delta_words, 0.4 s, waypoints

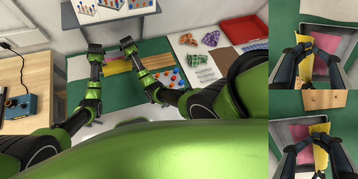R -60 745 566, 1 100 -2, 25 -2 -97, 0, tips 0 -6 142, 12 6 144, -12 7 144. L -246 744 517, 0 100 -2, -25 2 97, 0, tips 0 5 145, 12 -12 146, -12 -9 147. Base. Head -15 69. Camera 1630, 0 93 36, 100 0 0

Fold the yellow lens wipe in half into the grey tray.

R left 10 down 27 away 38 tipaway 0t500507496i500494497m500494497 L left 10 down 27 away 39 tipaway 0 open 1t500483491i500512495m500515493 B500500500
